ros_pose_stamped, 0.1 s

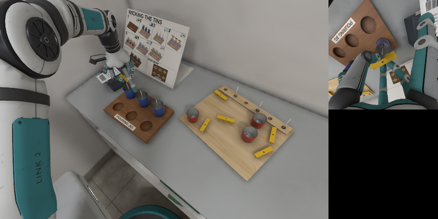R 522 487 148, 0 0 -100, 100 7 0, 16, tips 0 -16 147, 105 -34 136, 10 13 147, -9 12 147, -108 -35 134. Base. Camera 269 -102 672, 36 49 -80, 70 -71 -12
pose: {position: {x: 0.5218, y: 0.4873, z: 0.1479}, orientation: {x: -0.680, y: -0.733, z: 0.001, w: 0.000}}
gripper: {position: 0.0157}
thumb: {thumb_x: 0.0000, thumb_y: -0.0163, thumb_z: 0.1471}
index: {index_x: 0.1048, index_y: -0.0339, index_z: 0.1361}
middle: {middle_x: 0.0096, middle_y: 0.0127, middle_z: 0.1470}
ring: {ring_x: -0.0092, ring_y: 0.0123, ring_z: 0.1469}
little: {little_x: -0.1079, little_y: -0.0352, little_z: 0.1337}
base: {forward: 0.0000, left: 0.0000, turn_left: 0.000}

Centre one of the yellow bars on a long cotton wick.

pose: {position: {x: 0.5208, y: 0.4902, z: 0.1436}, orientation: {x: -0.677, y: -0.736, z: 0.001, w: -0.002}}
gripper: {position: 0.0011}
thumb: {thumb_x: 0.0000, thumb_y: -0.0122, thumb_z: 0.1458}
index: {index_x: 0.1047, index_y: -0.0339, index_z: 0.1362}
middle: {middle_x: 0.0092, middle_y: 0.0101, middle_z: 0.1459}
ring: {ring_x: -0.0088, ring_y: 0.0095, ring_z: 0.1458}
little: {little_x: -0.1092, little_y: -0.0347, little_z: 0.1325}
base: {forward: -0.0002, left: 0.0000, turn_left: 0.000}
